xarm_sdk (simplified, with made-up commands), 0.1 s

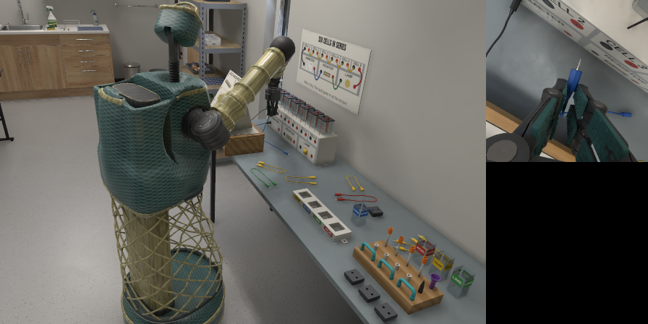R 826 133 184, 7 0 -100, -6 -100 0, 12. Base. Camera -785 -1295 957, 62 63 -46, 73 -68 5
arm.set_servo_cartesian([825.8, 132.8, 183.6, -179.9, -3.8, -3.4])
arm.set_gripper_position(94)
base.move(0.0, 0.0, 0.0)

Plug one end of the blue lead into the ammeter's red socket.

arm.set_servo_cartesian([834.2, 154.6, 132.3, -179.8, -4.3, -12.4])
arm.set_gripper_position(0)
